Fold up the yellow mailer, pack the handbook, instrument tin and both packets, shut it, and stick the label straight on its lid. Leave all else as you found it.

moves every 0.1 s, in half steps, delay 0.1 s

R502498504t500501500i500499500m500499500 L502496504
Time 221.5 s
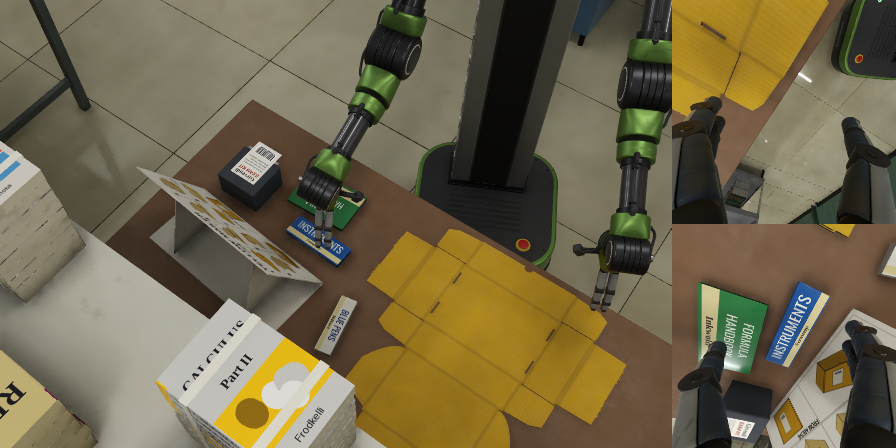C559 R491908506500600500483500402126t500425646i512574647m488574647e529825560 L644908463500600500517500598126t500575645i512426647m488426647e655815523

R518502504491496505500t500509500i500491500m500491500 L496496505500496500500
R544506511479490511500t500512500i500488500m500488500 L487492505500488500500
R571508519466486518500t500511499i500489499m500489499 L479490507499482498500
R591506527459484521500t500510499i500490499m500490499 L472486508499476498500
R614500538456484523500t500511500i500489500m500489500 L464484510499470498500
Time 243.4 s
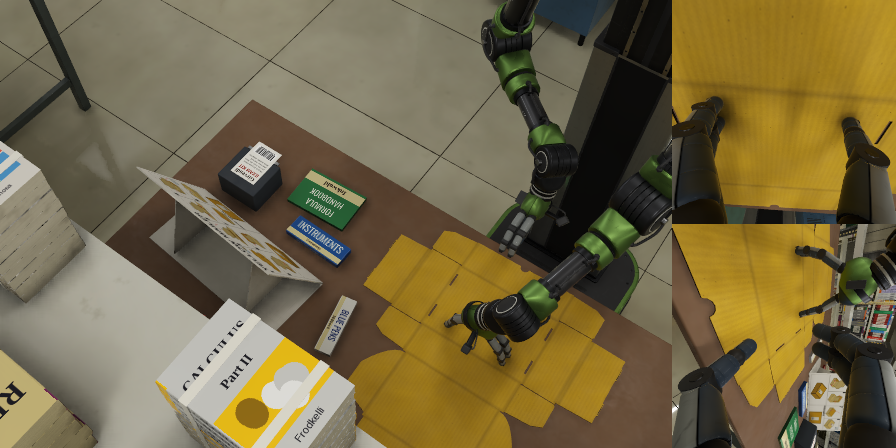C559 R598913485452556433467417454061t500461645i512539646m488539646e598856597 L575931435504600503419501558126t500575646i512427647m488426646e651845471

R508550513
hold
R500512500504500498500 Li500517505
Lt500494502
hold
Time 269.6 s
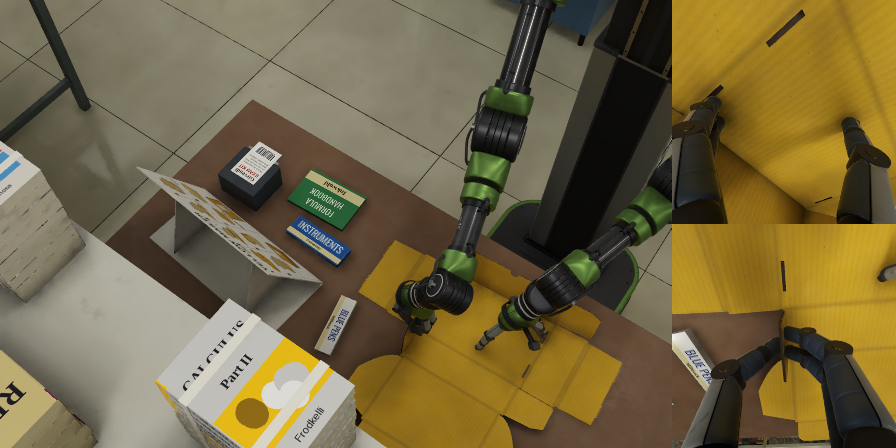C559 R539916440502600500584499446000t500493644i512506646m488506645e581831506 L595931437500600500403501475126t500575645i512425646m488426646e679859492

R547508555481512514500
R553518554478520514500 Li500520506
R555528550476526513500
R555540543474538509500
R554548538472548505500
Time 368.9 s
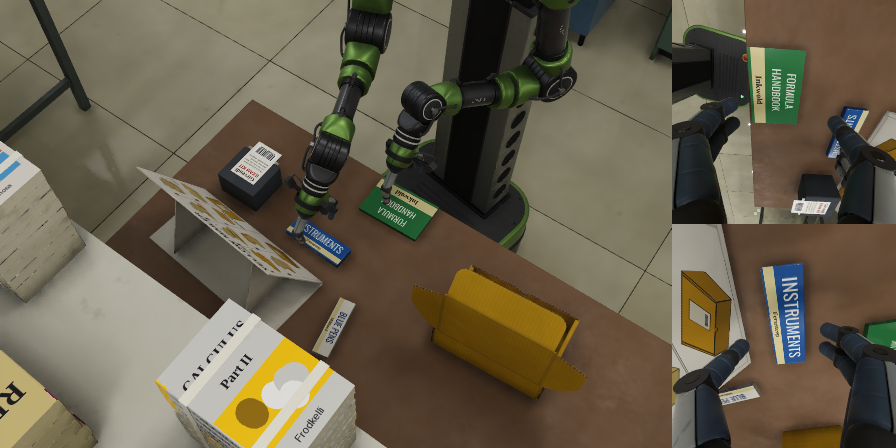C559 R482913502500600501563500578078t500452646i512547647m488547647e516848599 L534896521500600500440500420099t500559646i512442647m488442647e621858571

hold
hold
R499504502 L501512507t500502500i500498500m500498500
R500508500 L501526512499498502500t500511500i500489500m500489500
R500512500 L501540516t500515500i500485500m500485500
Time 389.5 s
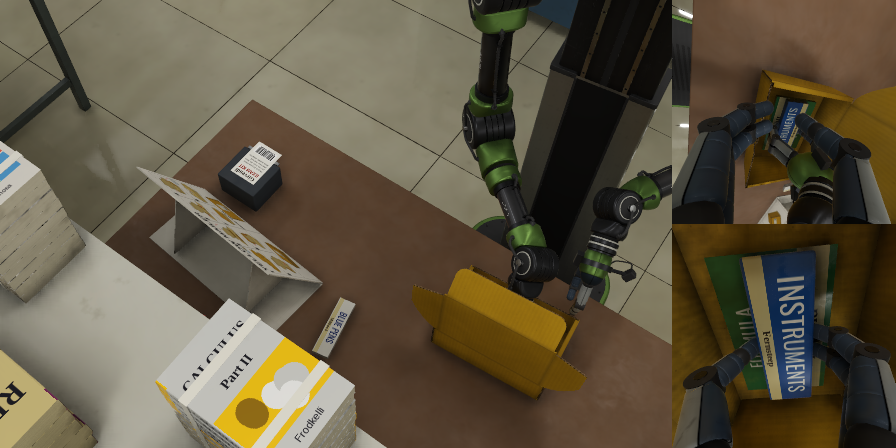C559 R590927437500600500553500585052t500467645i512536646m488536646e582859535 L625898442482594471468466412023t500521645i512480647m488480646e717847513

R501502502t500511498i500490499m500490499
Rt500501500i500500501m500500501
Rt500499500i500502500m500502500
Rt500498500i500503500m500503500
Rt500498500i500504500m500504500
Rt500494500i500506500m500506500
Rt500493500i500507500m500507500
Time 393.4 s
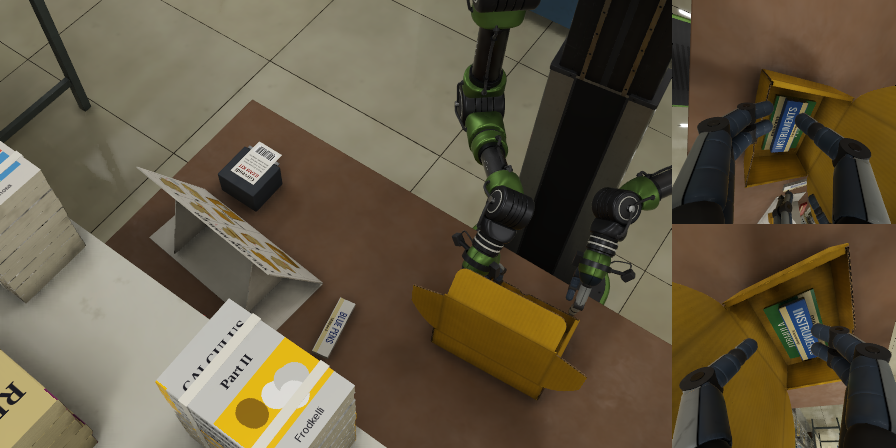C559 R570895448504598482579508560059t500461645i512538647m488538647e579860553 L625898442482594471468466412023t500521645i512480647m488480646e717847513

R342516537488566496500
R341524523497562497500
R338528509504560499500
R337530494511558496500
R338532483517558494500
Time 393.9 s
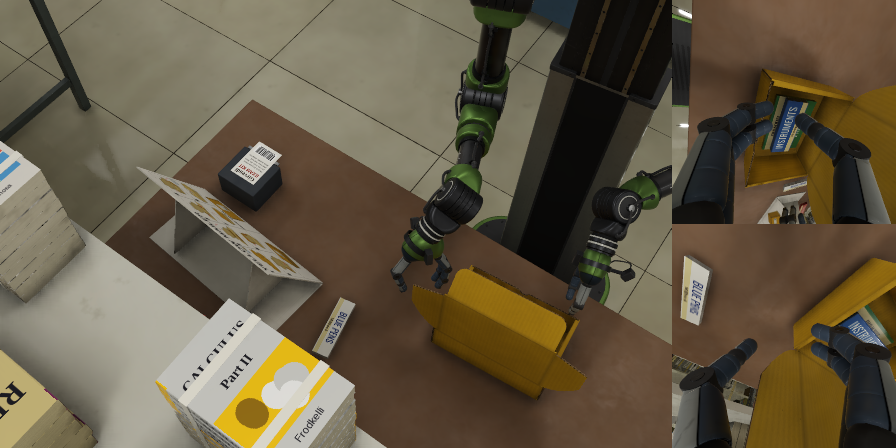C559 R539898455499596474598507520059t500461645i512538647m488538647e581860554 L625898442482594471468466412023t500521645i512480647m488480646e717847513

R338532471521560493500
R340532459526564491500
R347532449528566490500
R353530442530566488500
R385520453524552490500
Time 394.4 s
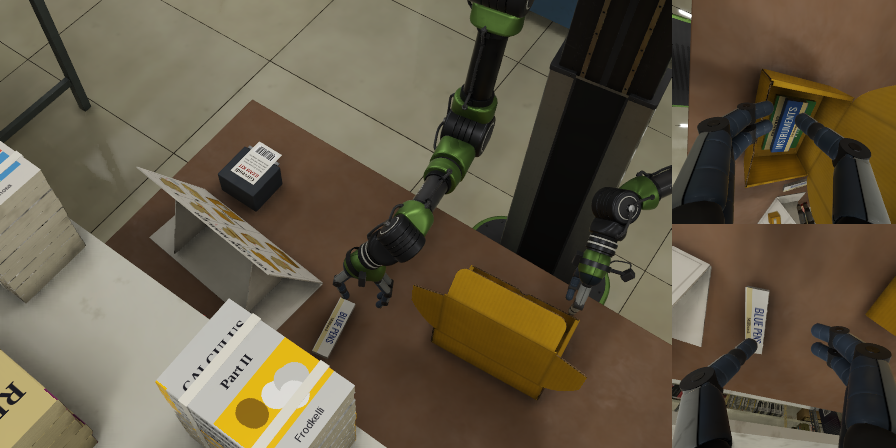C559 R507905450497599489598501479059t500461645i512538647m488538647e568857527 L624898442482594471468466412023t500521645i512480647m488480646e717847513

R427508472515532495500
hold
R492498501503506501500
hold
hold
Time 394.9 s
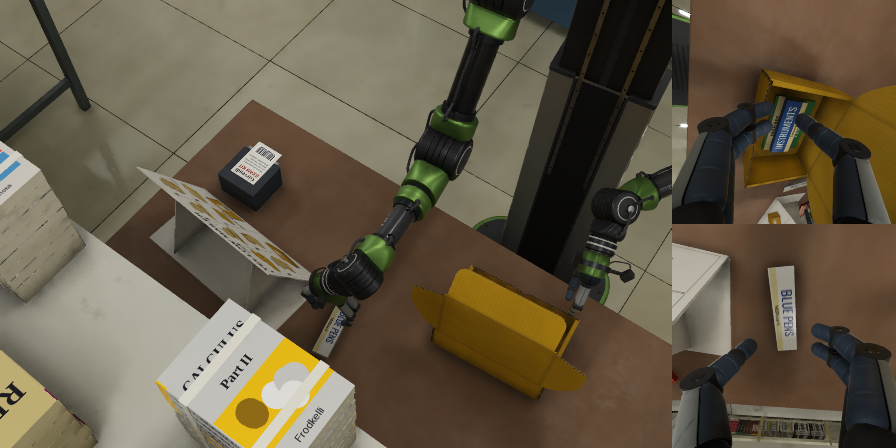C559 R492908444500600500590500457059t500461645i512538647m488538647e555848509 L624898442482594471468466412023t500521645i512480647m488480646e717847513

hold
hold
hold
R502498499 L501500502
hold
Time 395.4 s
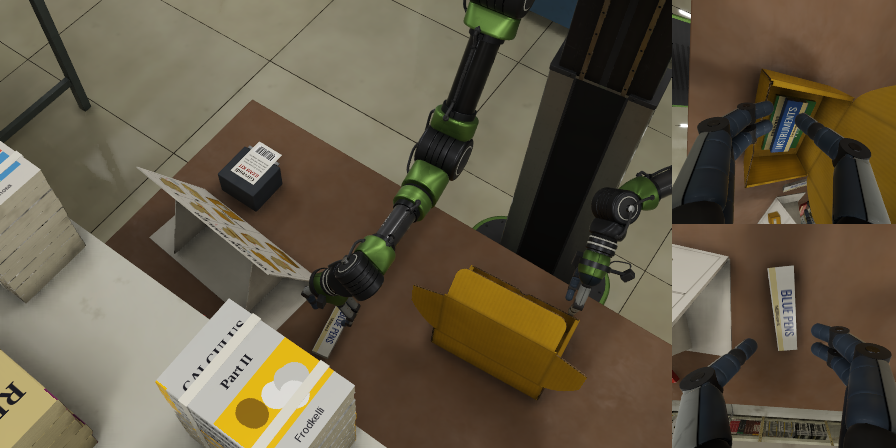C559 R492908444500600500590500457059t500461645i512538647m488538647e555848509 L624898442482594471468466412023t500521645i512480647m488480646e717847513

hold
hold
hold
E491498
E466492
E433485
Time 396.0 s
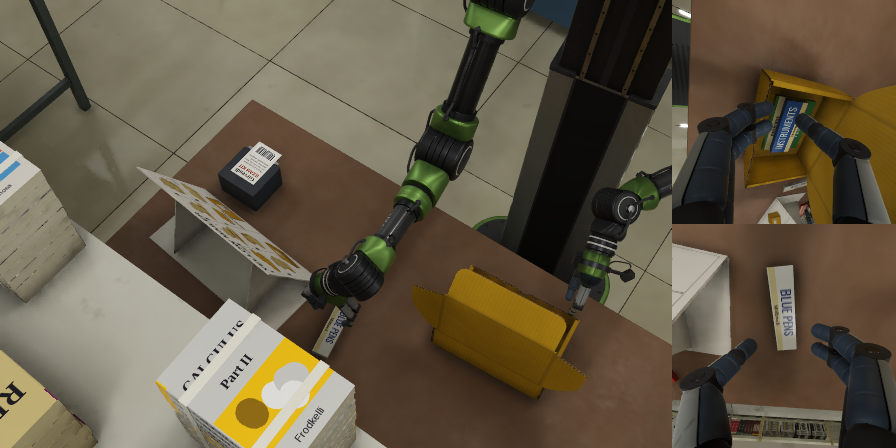C559 R492908443500600500590500457059t500461645i512538647m488538647e555848509 L624898442482594471468466412023t500521645i512480647m488480646e717847513

E400477
E379473
E375472
E389475
E418482
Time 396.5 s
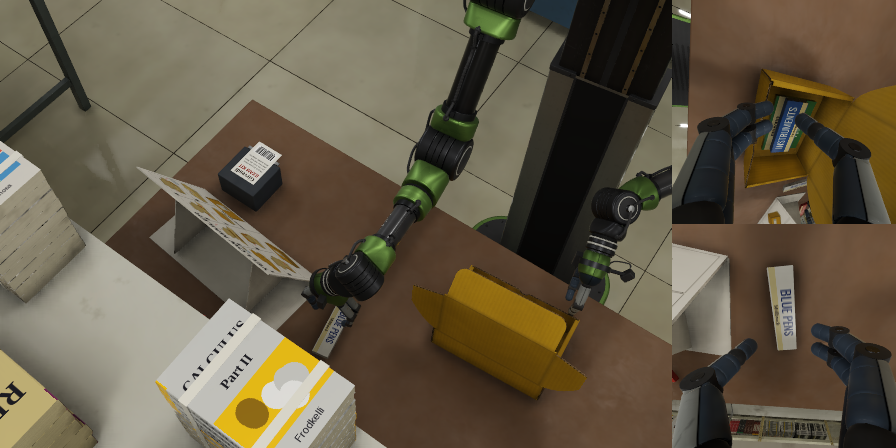C559 R492908443500600500590500457059t500461645i512538647m488538647e555848509 L624898442482594471468466412023t500521645i512480647m488480646e717847513

hold
hold
hold
hold
hold
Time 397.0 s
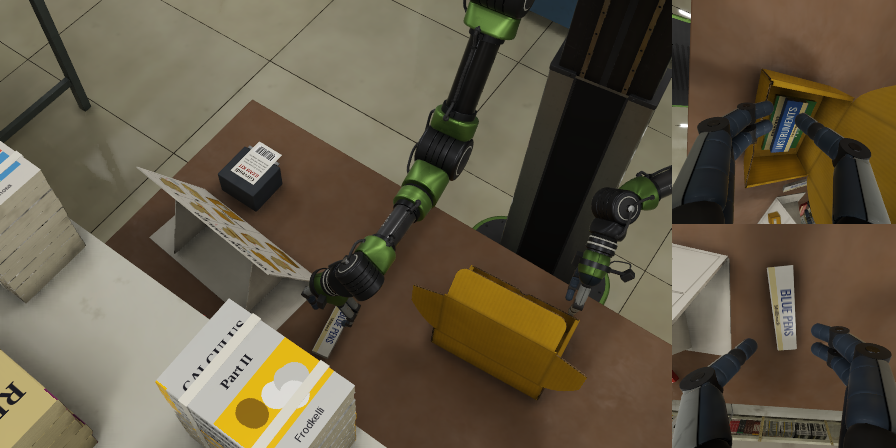C559 R492908443500600500590500457059t500461645i512538647m488538647e555848509 L624898442482594471468466412023t500521645i512480647m488480646e717847513

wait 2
R500528504
R501558507499500497500
R500584509
R501592507
R502594505
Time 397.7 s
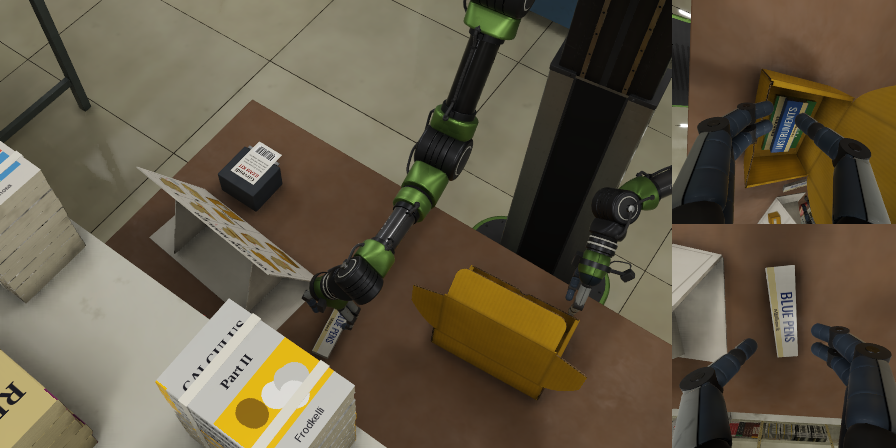C559 R492915444501600500590499457059t500461645i512538647m488538647e554848508 L624898442482594471468466412023t500521645i512480647m488480646e717847513

R503590504
R503568504
R501544503
R501520503
R501508503
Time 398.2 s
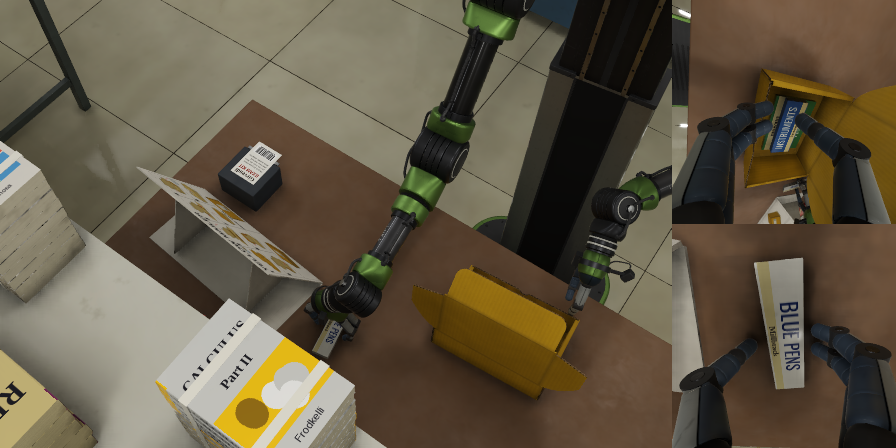C559 R492931444501600500590499457059t500461645i512538647m488538647e552845505 L624898442482594471468466412023t500521645i512480647m488480646e717847513

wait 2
Rt500499500
hold
Rt500504500i500496500m500496500
Rt500512500i500488500m500488500
R503504504
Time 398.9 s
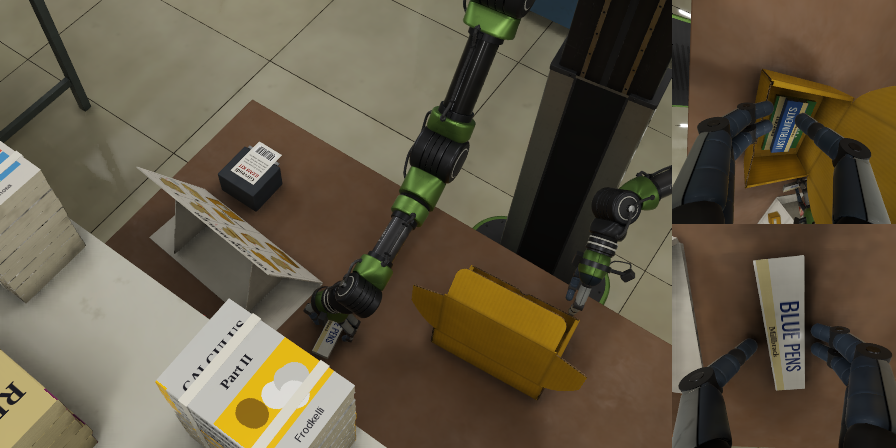C559 R492931444501600500590499457059t500461645i512538646m488538646e551845505 L625898442482594471468466412023t500521645i512480647m488480646e717847513

R503504504t500512500i500488500m500488500
Rt500503500i500497500m500497500
Rt500512497i500491498m500491498
Rt500521493i500485495m500485495
Rt500523492i500482495m500483495
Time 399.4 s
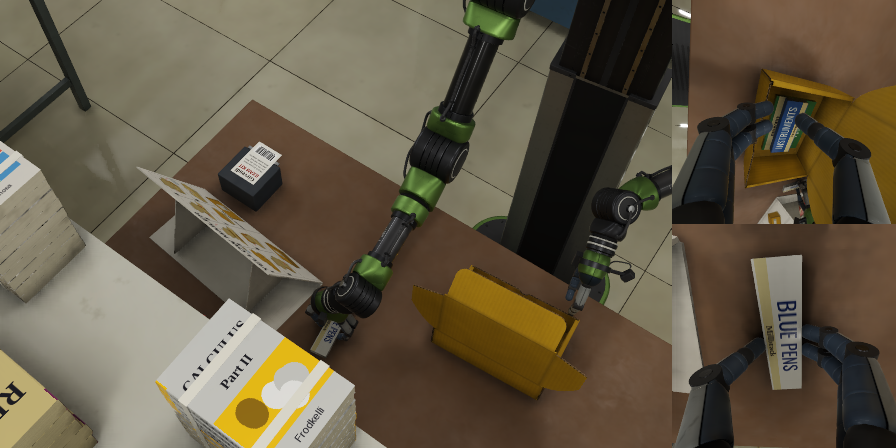C559 R492931444501600500590499457037t500472645i512526646m488526646e552845505 L624898442482594471468466412023t500521645i512480647m488480646e717847513

Rt500522492i500481494m500482494
R502496505
R502458505i500482495
R506414510500498500500m500482495
R524384523500494500500
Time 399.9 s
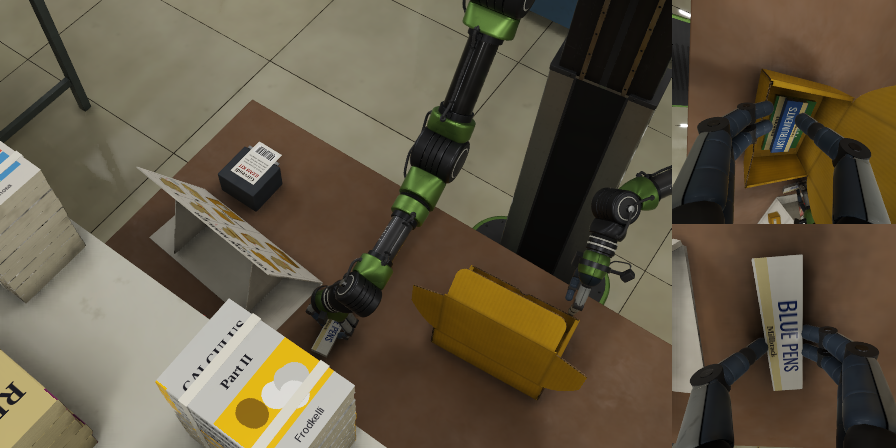C559 R492929444501600500590499457033t500475644i512526646m488525646e552846506 L624898442482594471468466412023t500521645i512480647m488480646e717847513

R548380542500488500500
R572394561500482500500
R588408574500476500500
R599424579503470499500
R609434577503466499500
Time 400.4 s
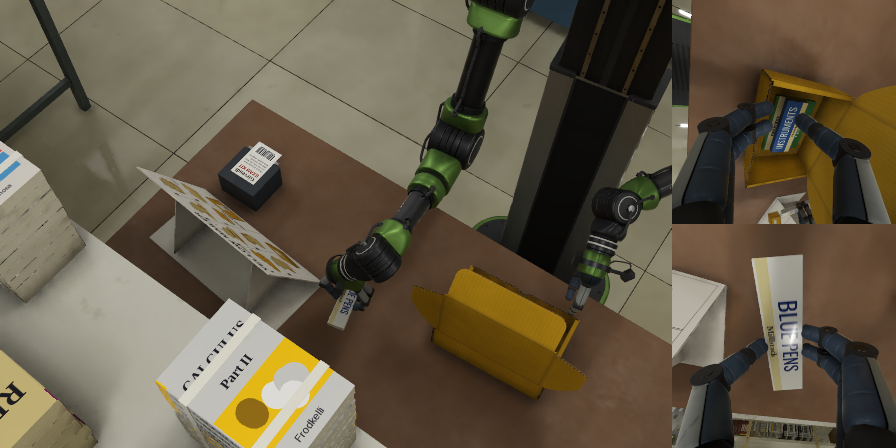C559 R503908453500600499594499466033t500475644i512526646m488525646e562854520 L624898442482594471468466412023t500521645i512480647m488480646e717847513

R618444573503462499500
R626450566503458499500
R633458551503450499500
R639462534503444499500
R642470511501440498500
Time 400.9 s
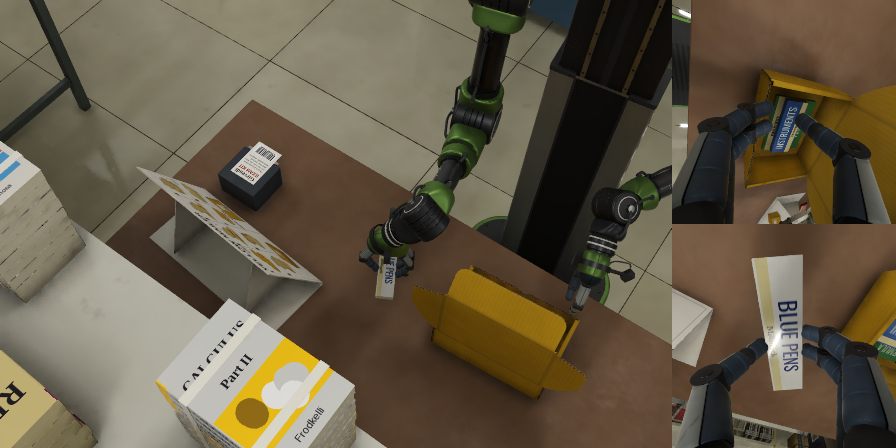C559 R527897466500600501600500494033t500475644i512526646m488525646e576860540 L624898442482594471468466412023t500521645i512480647m488480646e717847513

R643474492501436498500
R641482470499434497500
R638486453499432497500
R633494440499434497500
R631498432499434497500
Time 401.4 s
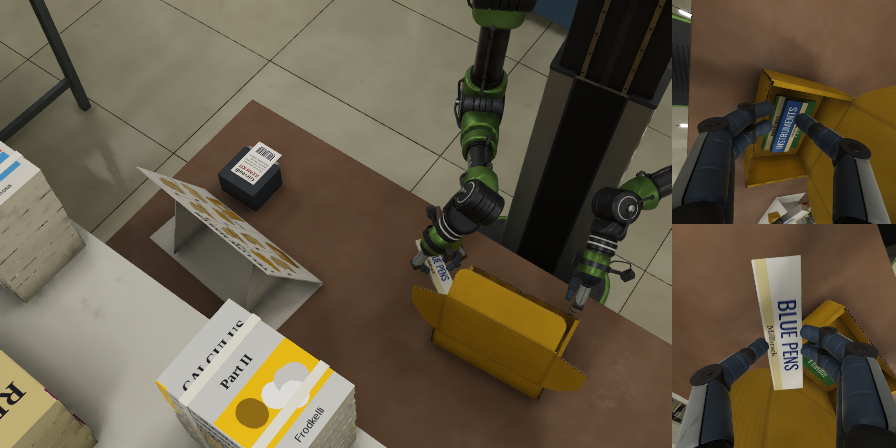C559 R554893462500600501593500536033t500475644i512525646m488525646e580860551 L624898442482594471468466412023t500521645i512480647m488480646e717847513

R627506425499436497500
R625514422499436497500
R620526417499438497500
R615542419498442499500
R596566430498452499500
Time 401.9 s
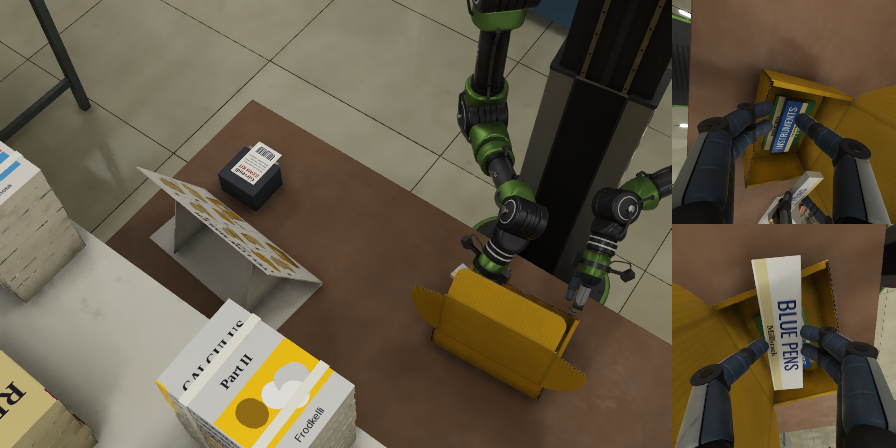C559 R578896447499600501570499572033t500475644i512525646m488525646e580860543 L625898442482594471468466412023t500521645i512480647m488480646e717847513

R577582445498462499500
R548568466498476499500
R526542484
L499498502
hold
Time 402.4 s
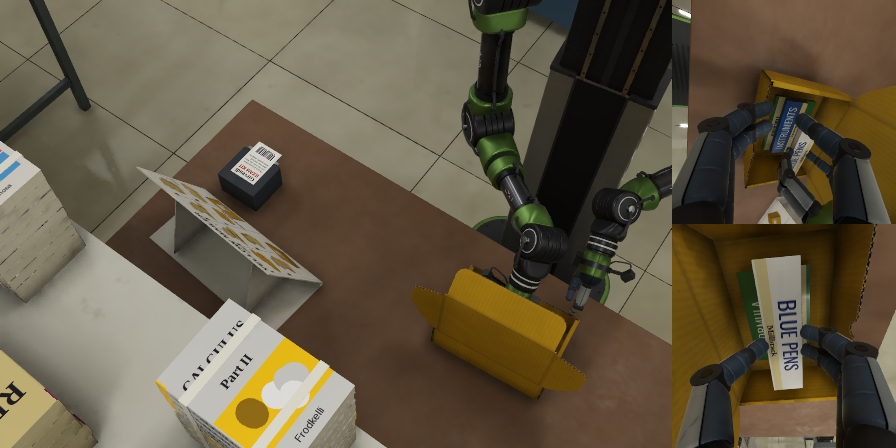C559 R590907438499600501553500585033t500475644i512525646m488525646e582859537 L625898442482594471468466412023t500521645i512480647m488480646e717847513

hold
hold
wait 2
R500526500
R500552500
R497574496
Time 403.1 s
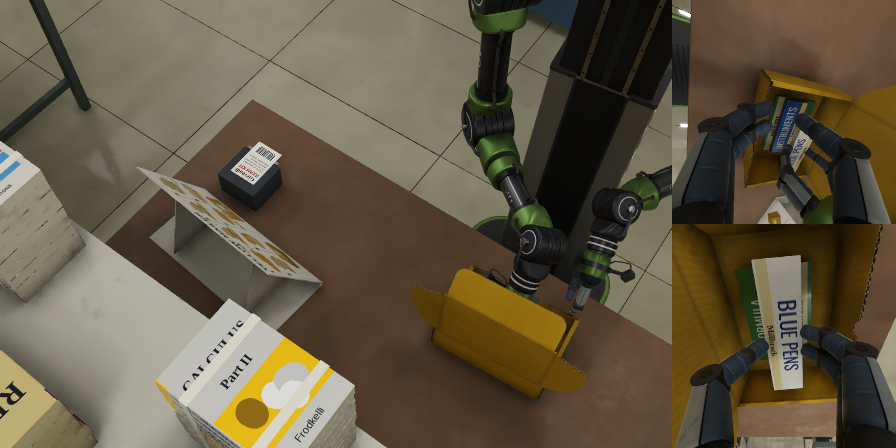C559 R590910438499600500553500585033t500475644i512525646m488525646e582860537 L625898442482594471468466412023t500521645i512480647m488480646e717847513

R496578496
R497564496
R498546499498500499500t500520493i500482494m500481494
R499524502
hold
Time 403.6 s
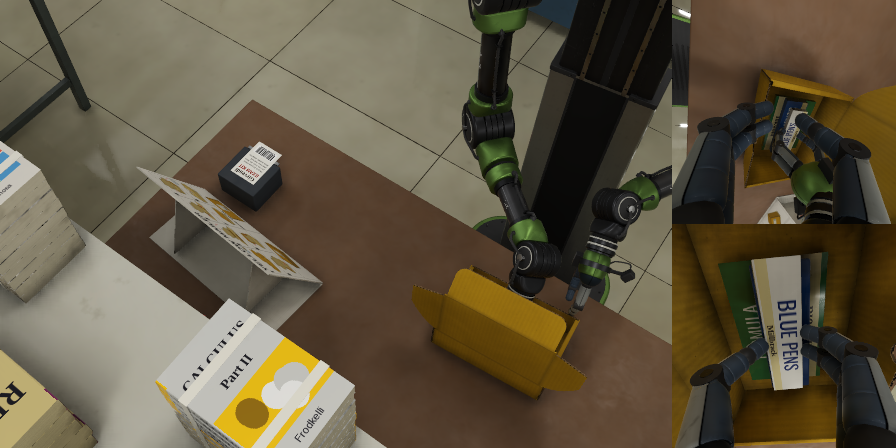C559 R590922437500600500553500585033t500475644i512525646m488525646e582859536 L624898442482594471468466412023t500521645i512480647m488480646e717847513

hold
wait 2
Rt500511497i500491498m500491498
R498506504t500501500i500500501m500500501
Rt500499500i500501500m500501500
Rt500498500i500502500m500503500
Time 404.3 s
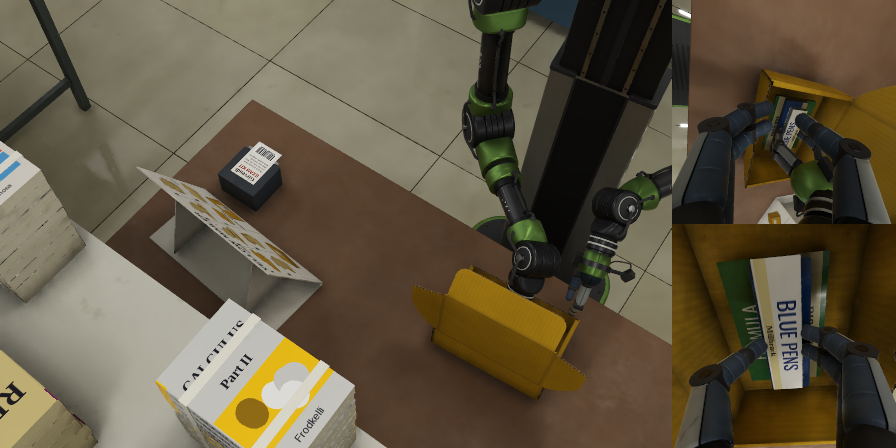C559 R590923437500600500553500585036t500473644i512526646m488526647e582859536 L625898442482594471468466412023t500521645i512480647m488480646e717847513

Rt500497500i500503500m500503500
Rt500497500i500504500m500504500
Rt500497500i500504500m500505500
Rt500499500i500504501
Ri500505501m500505501
R500502504
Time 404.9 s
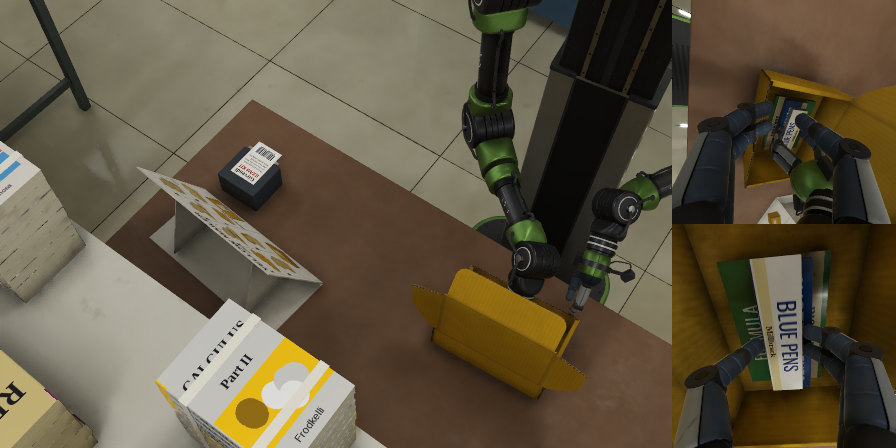C559 R590923437500600500553500585043t500469645i512528645m488529645e582859536 L624898442482594471468466412023t500521645i512480647m488480646e717847513

Rm500504501
Ri500505501
hold
Rm500503501
hold
Rm500502501
Ri500502500
R500478504t500491500i500512500m500512501
R501430507t500490501i500514501m500515501
R498386513500502500500i500509501m500511501
R489358521501508498500i500501500m500502499
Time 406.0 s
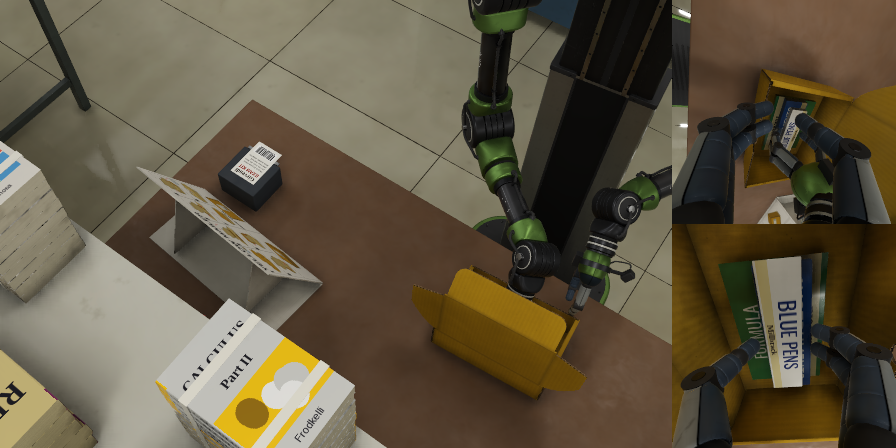C559 R590920437500600500553500585060t500462645i512540646m488540647e582860536 L624898442482594471468466412023t500521645i512480647m488480646e717847513

R471362539501520498500m500497499
R444378562502534496500i500497500
R421404581502550496500
R402426596503560495500i500499500
R393446605502568496500
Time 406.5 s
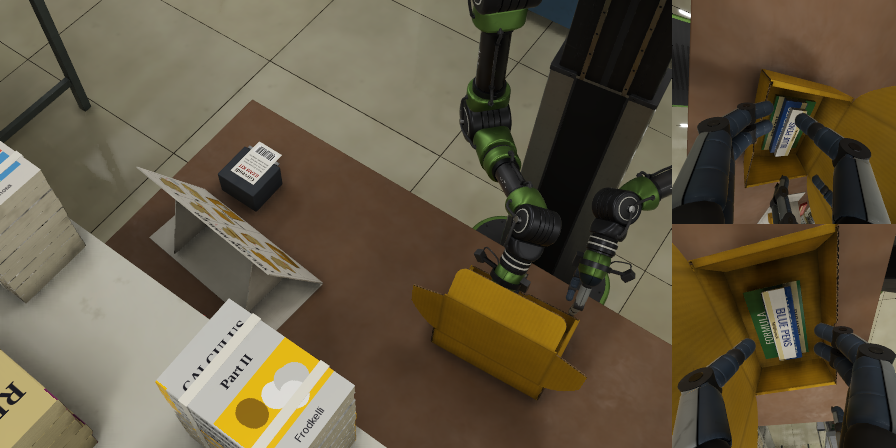C559 R583895445502600500565499576065t500459646i512541647m488541646e580860541 L625898442482594471468466412023t500521645i512480647m488480646e717847513

R387462609504572497500
R386474611504574500500
R385482612504576502500
R385486612504576502500
R385490612503578504500
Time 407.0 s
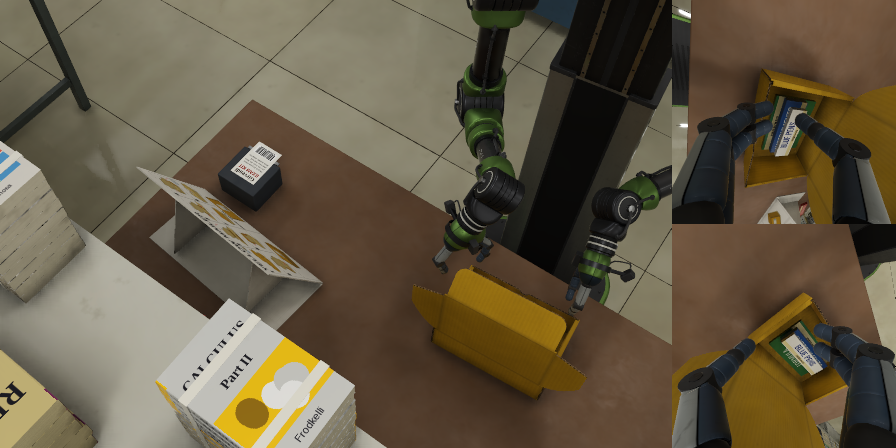C559 R562887465504600499593497538064t500459646i512540647m488541646e580860553 L624898442482594471468466412023t500521645i512480647m488480646e717847513

R385492612504578506500
R387494613504580506500
R405496595504568506500
R439498563504546506500
hold
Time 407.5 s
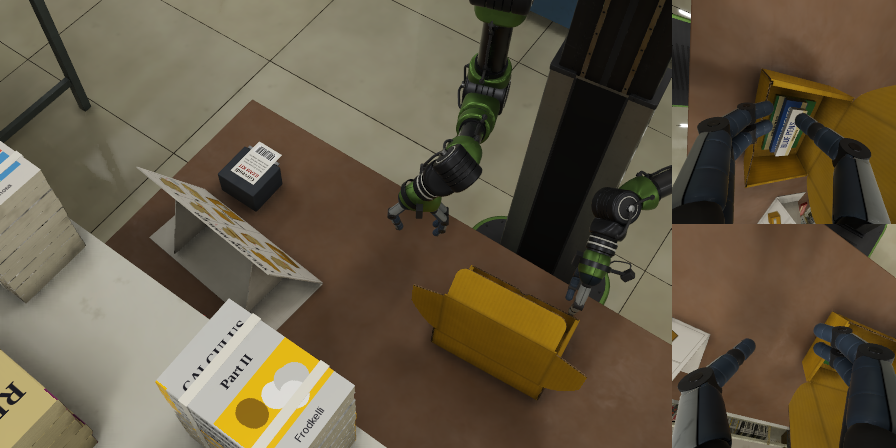C559 R540885486502600499599498487064t500459646i512540647m488541646e584859560 L624898442482594471468466412023t500521645i512480647m488480646e717847513

hold
hold
hold
R499500502500500500500
hold
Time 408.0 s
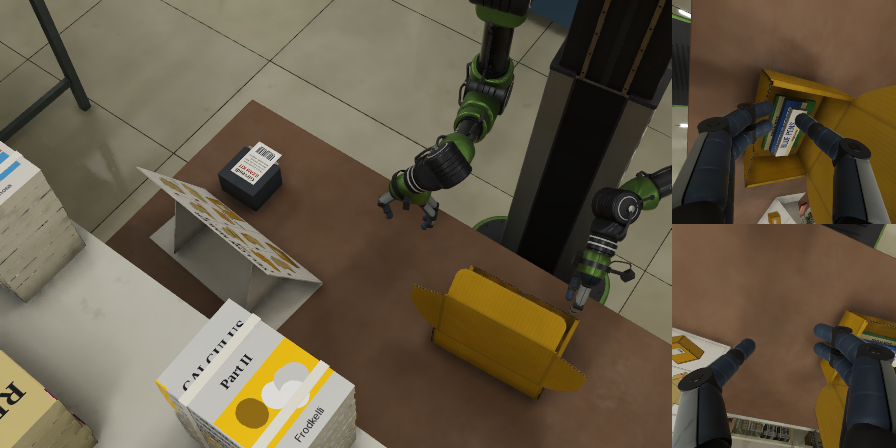C559 R536885490500600500597501477064t500459646i512540647m488541646e585859561 L624898442482594471468466412023t500521645i512480647m488480646e717847513

hold
B499499500
B498497501
B496493503
B493488505
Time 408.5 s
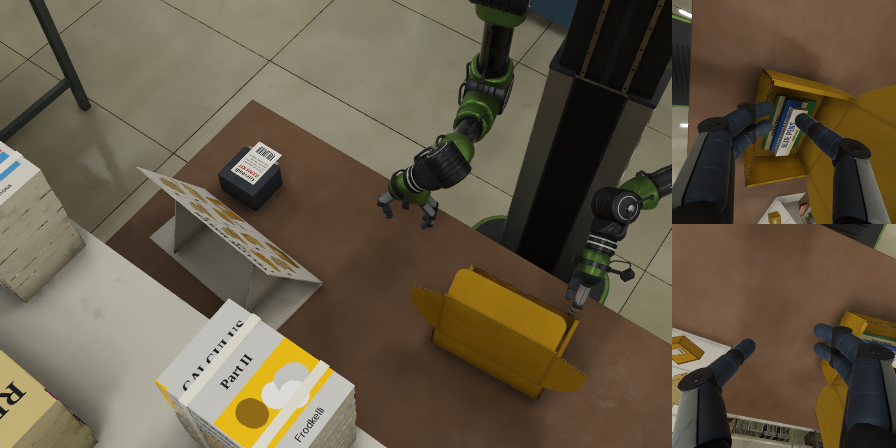C559 R535885491500600500597500477064t500459646i512540647m488541646e584859561 L624898443482594471468466412023t500521645i512480647m488480646e717847514

B490484507
B488481508
B485477510
B483473512
B481469513
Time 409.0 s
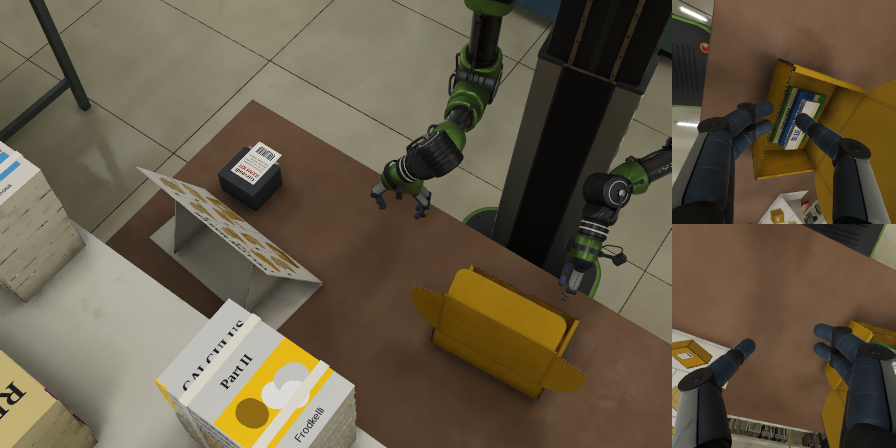C559 R532885498500600500598500480064t500459646i512540647m488541646e579859569 L622898453483594470470466411023t500521645i512480647m488480646e713847525

B479466514
B477462516
B475459517
B473456518
B471453520
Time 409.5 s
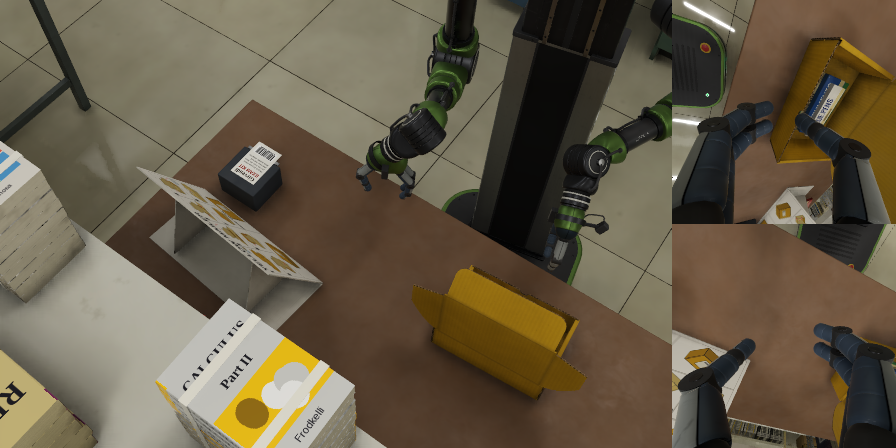C559 R523885512500600500599500485064t500459646i512540647m488541646e567859585 L616898472485594469475466409023t500521645i512480647m488480646e703847548

B469450521
B468448522
B467445523
B465443524
B464441525
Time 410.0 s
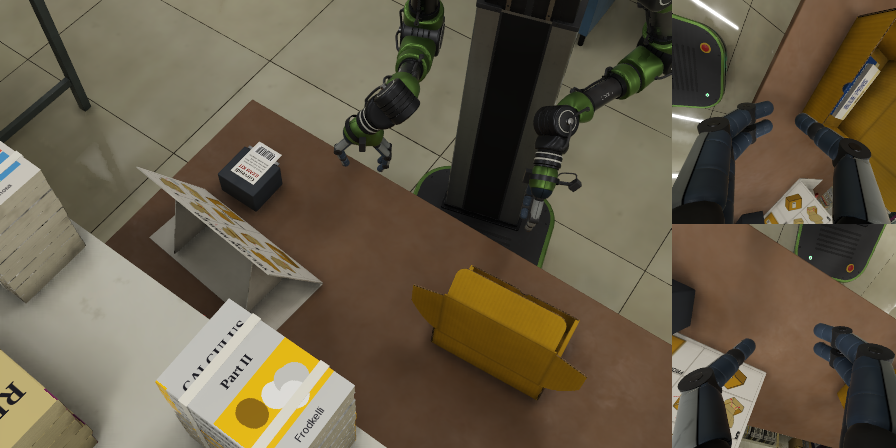C559 R510885531500600500600500493064t500459646i512540647m488541646e549859606 L606898498487594468483466407023t500521645i512480647m488480646e687847580

B463439526
B462437527
B461436527
B461435527
B460434527
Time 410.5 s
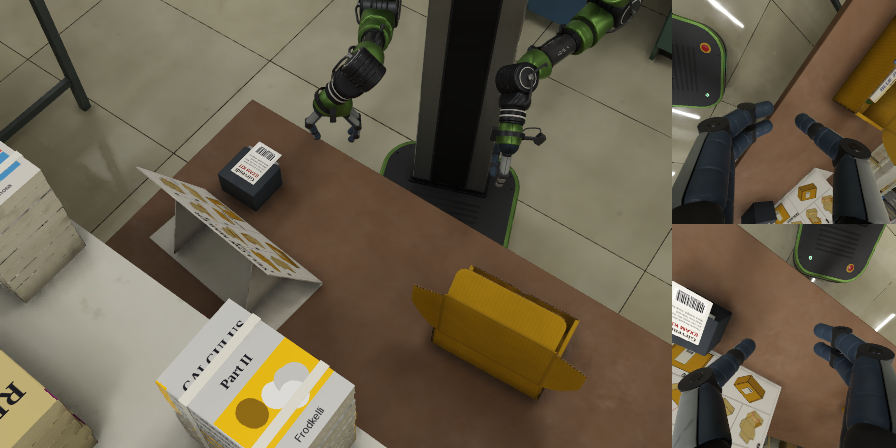C559 R492885552500600500600500503064t500459646i512540647m488541646e524859630 L591898529490594467492466406023t500521645i512480647m488480646e664847618

B460433528
B460433528
B460433528
B459433528
L500500500 B460433528
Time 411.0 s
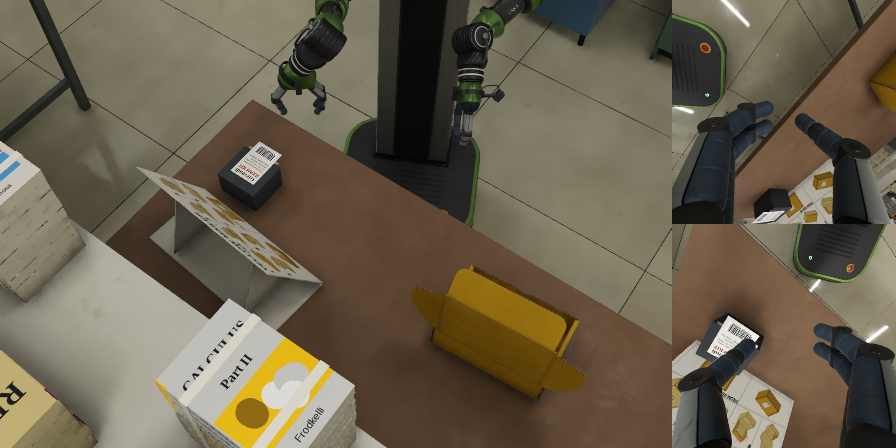C559 R471885573500600500599500513064t500459646i512540647m488541646e495859654 L571898560494594466501466406023t500521645i512480647m488480646e635847655

B460434528
B461435527
B461436527
B462437526
B463439526
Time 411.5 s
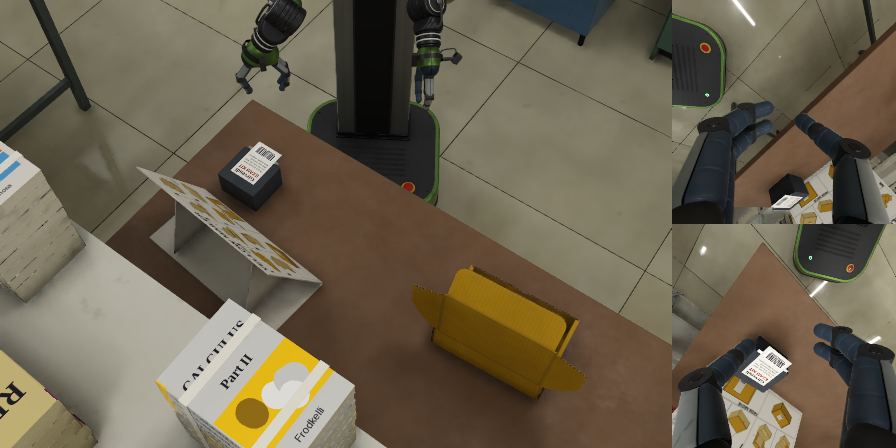C559 R449885591500600500597500523064t500459646i512540647m488541646e464859674 L550898588497594466511466407023t500521645i512480647m488480646e603847689

B464441525
B465443524
B467445523
B468448522
B470450521
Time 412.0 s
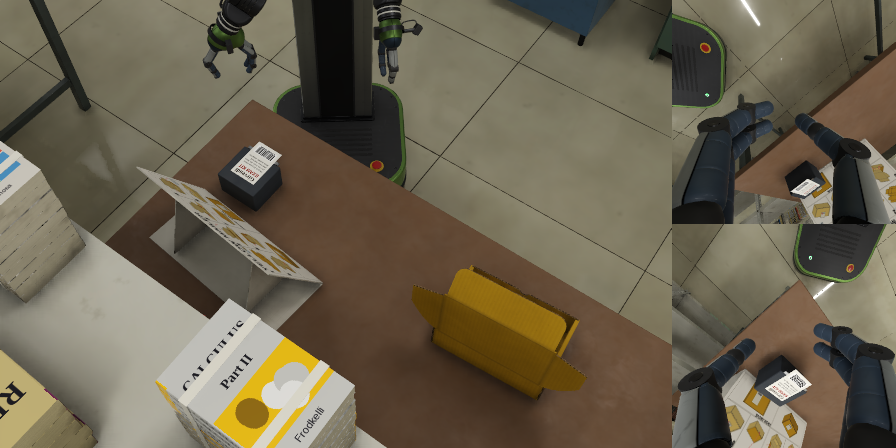C559 R427885605500600500595500532064t500459646i512540647m488541646e435859689 L528898611500594466519466408023t500521645i512480647m488480646e572847717

B471453520
B473456519
B475459517
B477462516
B479466514
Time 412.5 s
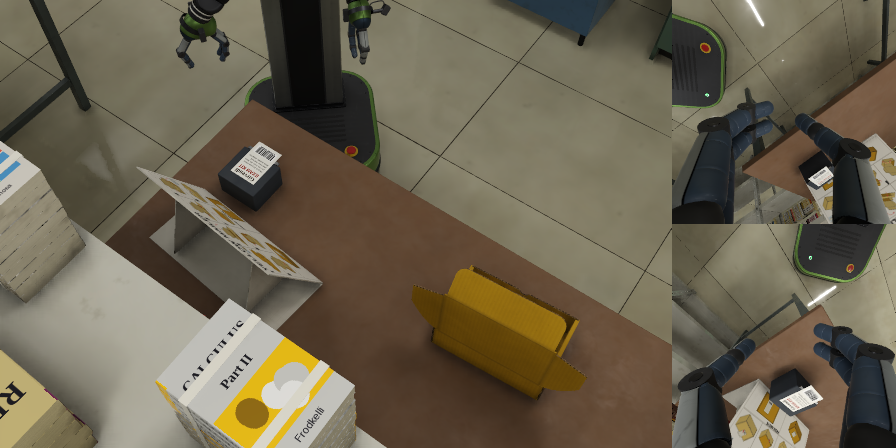C559 R410885614500600500592500538064t500459646i512540647m488541646e411859699 L510898627503594466525466409023t500521645i512480647m488480646e546847737

B481470513
B483473511
B485477510
B488481508
B491485507
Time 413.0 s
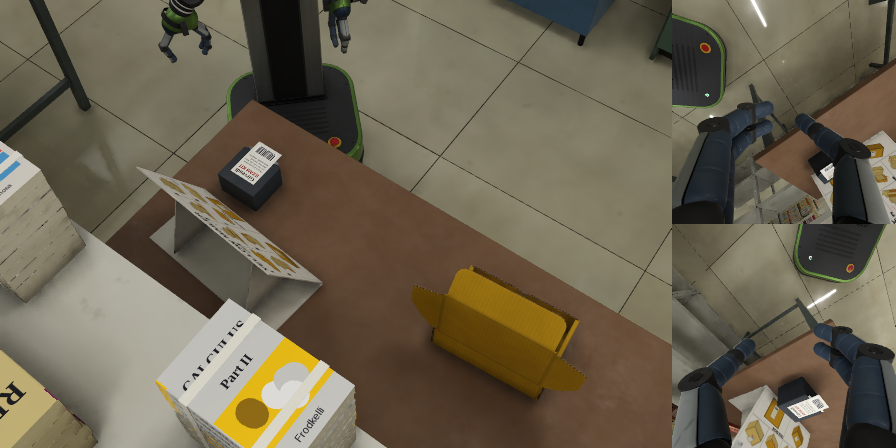C559 R398885620500600500591500542064t500459646i512540647m488541646e395859705 L498898637504594466529466411023t500521645i512480647m488480646e528847749

B493488505
B495492503
hold
B500497502
B501493506
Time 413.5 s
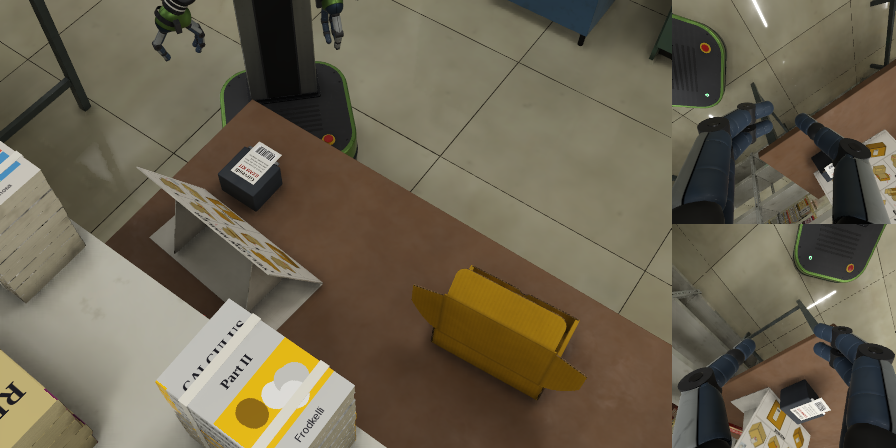C559 R395885621500600500590500543064t500459646i512540647m488541646e389859707 L494898639505594466530466411023t500521645i512480647m488480646e522847753

B502486510
B503478515
B504471519
B505465524
B507460528
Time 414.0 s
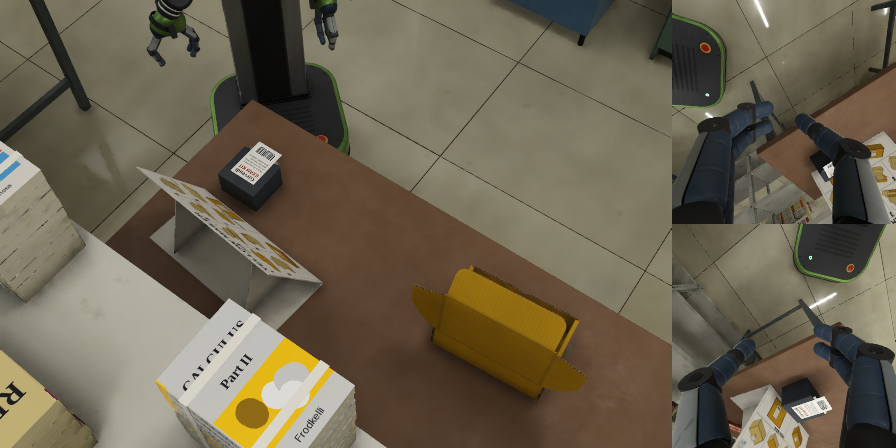C559 R391885616500600500588500548064t500459646i512540647m488541646e382859702 L489898639506594466535466413023t500521645i512480647m488480646e512847753

B508454532
B509449535
B509444538
B510440541
B511436544
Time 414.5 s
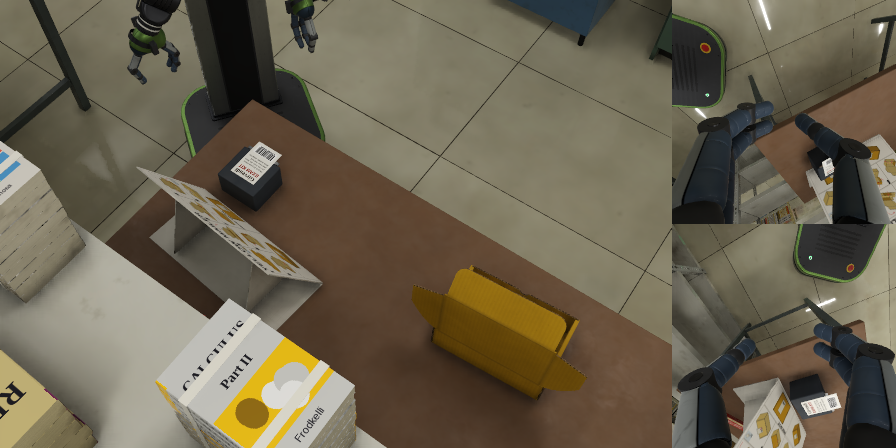C559 R379885601499600500581501558064t500459646i512540647m488541646e361859686 L474898636510594467546466418023t500521645i512480647m488480646e484847753

B512433547
B513431548
B513429549
B514428550
B514427551
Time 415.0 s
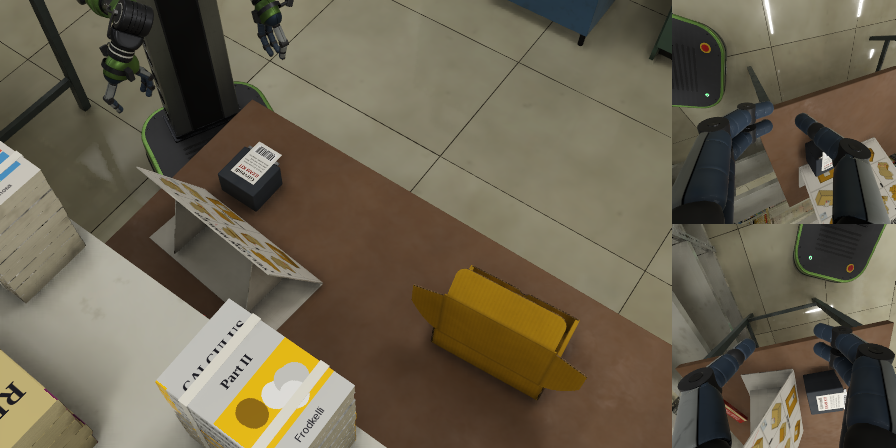C559 R367885578500600500570500571064t500459646i512540647m488541646e334859660 L454898630516594469559466427023t500521645i512480647m488480646e445847746

B513427551
B513428550
B513429549
B513431548
B512434547
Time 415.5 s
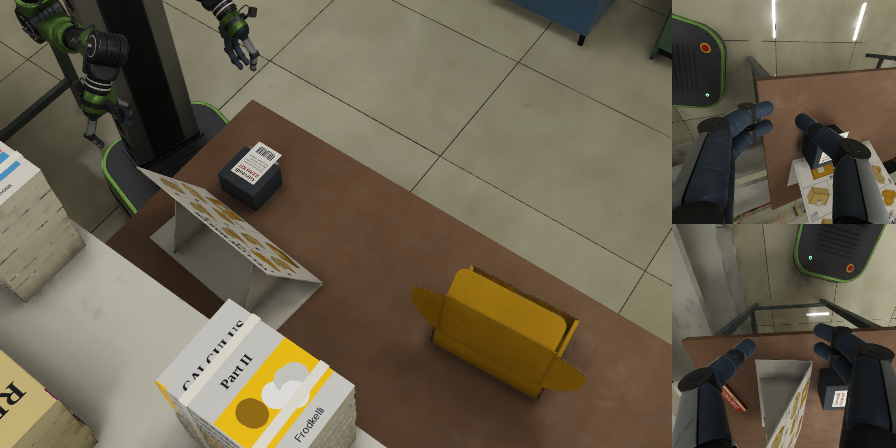C559 R358885552500600500556500583064t500459646i512540647m488541646e312859626 L434898619521594473571466439023t500521645i512480647m488480646e404847732

B511437544
B510440541
B509445538
B509450535
B508455531
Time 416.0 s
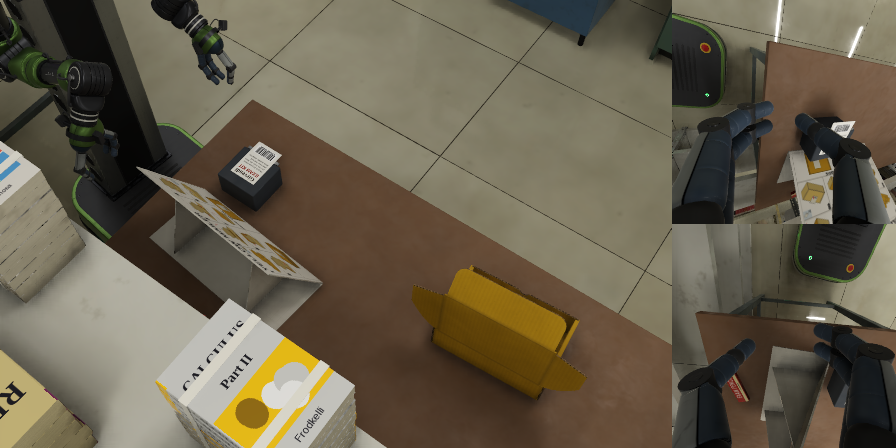C559 R355885530500600500542500591064t500459646i512540647m488541646e297859595 L420898607525594477580466450023t500521645i512480647m488480646e372847714

B506460528
B505466524
B504472519
B503479514
B502486510
